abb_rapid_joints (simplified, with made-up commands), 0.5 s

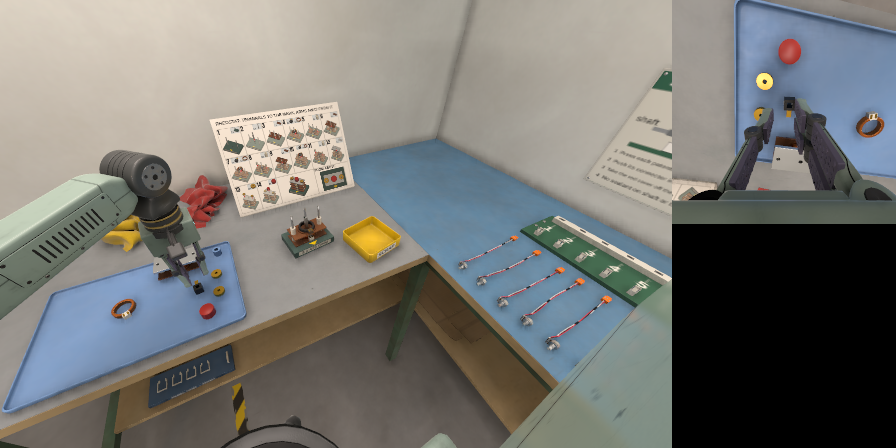R joints -60 101 81 106 77 95 127, 700 44 870, 0 0 -100, -8 100 0, 27. Torso joints 581. Base. Camera 228 -43 1319, 65 -39 -65, -52 -86 0
MoveAbsJ [-59.6,101.3,81.1,106.1,76.9,95.1,127.3], v10, fine, tool0;
g_MoveTo 26.8;
Set_torso [580.5];
Set_base [0.0,0.0,0.0];

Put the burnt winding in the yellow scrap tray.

MoveAbsJ [-45.6,109.6,81.0,100.4,68.9,94.9,84.8], v300, fine, tool0;
g_MoveTo 37.7;
Set_base [-0.1,0.0,0.0];
